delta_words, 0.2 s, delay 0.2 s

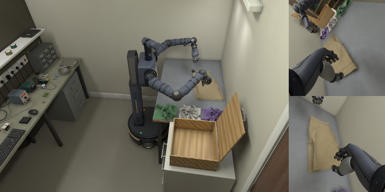R 492 1325 1610, 0 100 0, 66 0 75, 23, tips 15 28 124, 21 65 126, 4 66 125, -13 67 122, -28 68 109. L 482 1354 2076, 20 98 -3, 16 0 99, 47, tips 15 -16 124, 21 -77 125, 4 -78 125, -13 -78 122, -27 -80 109. Base. Camera 1517, -4 67 74, 100 7 0

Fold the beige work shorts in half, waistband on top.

R right 2 away 3 open 1t500500501i500500500m500500500l500500500 L right 11 near 36 cw 4 open 1t500500500m500500500l500501500 B504500538
